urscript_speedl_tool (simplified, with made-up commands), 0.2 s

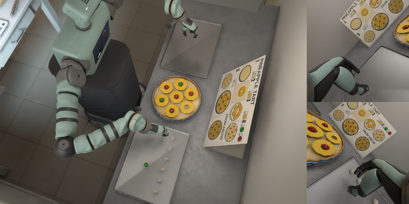R -87 1214 348, 0 100 0, 98 0 -18, 33, tips 13 17 104, 20 62 106, 6 62 106. L 88 1158 864, -1 100 0, -95 -1 32, 24, tips 13 -14 105, 13 -65 106, 5 -37 62. Base. Camera 1293, -9 92 39, 100 9 0

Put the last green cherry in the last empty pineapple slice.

right: speedl(in_tool([-0.224, -0.063, 0.023, 0.00, 0.01, 0.02]), a=5)
right: rq_move(150)
right: set_thumb([0.000, 0.000, 0.000])
right: set_index([0.000, 0.000, 0.000])
right: set_middle([0.000, 0.000, 0.000])
left: speedl(in_tool([0.000, 0.000, 0.000, 0.00, 0.00, 0.00]), a=5)
left: rq_move(180)
left: set_thumb([0.000, 0.000, 0.000])
left: set_index([0.000, 0.000, 0.000])
left: set_middle([0.000, 0.000, 0.000])
set_base([0.000, 0.000, 0.00])
